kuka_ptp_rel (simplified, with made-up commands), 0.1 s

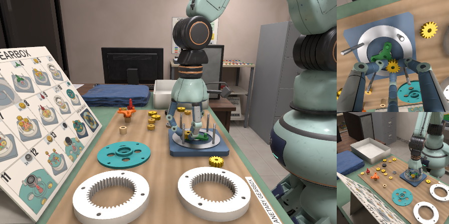R joints -26 19 124 -7 30 -27, 335 175 51, 0 0 -100, 51 86 0, 25, tips 0 -20 145, 18 10 145, -17 10 145. Torso joints 270. Base. Camera 286 726 288, 18 -93 -31, -98 -19 1

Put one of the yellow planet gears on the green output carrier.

PTP_REL {A1 0.02, A2 0.19, A3 0.00, A4 -0.04, A5 -0.18, A6 0.03}
GRIP(9.9)
